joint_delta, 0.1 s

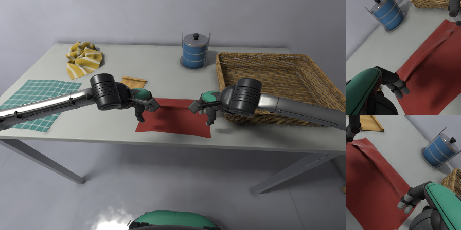R joints 70 52 -81 124 -142 69 -118, 454 -90 65, -1 0 -100, 97 26 -1, 36, tips 15 21 124, 24 72 125, 6 72 126, -10 40 66, -21 39 59. L joints 63 57 -73 125 39 -68 56, 458 122 63, 0 0 -100, -97 26 0, 36, tips 15 -21 125, 24 -72 126, 7 -73 126, -10 -40 66, -22 -39 59. Torso joints 263. Base. Head 3 46. Camera 129 4 489, 61 4 -79, 5 -100 -1

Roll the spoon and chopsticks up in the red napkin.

R500497500493502497497499t500500500i500500499m500500500r500500500l500500499 L500497500493502502497501t500501500i500499500m499500500r500500500l500500499 B499500500 E500499
